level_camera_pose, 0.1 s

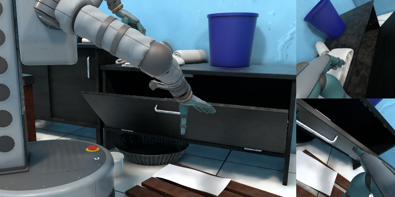R 157 303 1032, 11 99 10, 61 -15 78, 96, tips 15 -12 123, 27 144 97, 4 152 104, -18 145 98, -38 123 85. L -76 -3 1361, 0 100 0, -95 0 -32, 96, tips 15 12 123, 21 -106 124, 4 -106 125, -13 -107 122, -28 -104 102. Camera 602, 0 19 98, 100 0 0
R539576508511599510561485578096t500500500i500500500m500500500r500500500l500500500 L481499590500600500405500468096t500500500i500500500m500500500r500500500l500500500

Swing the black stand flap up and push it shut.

R544569518517598514561479576096i500504494m500504495l500500501
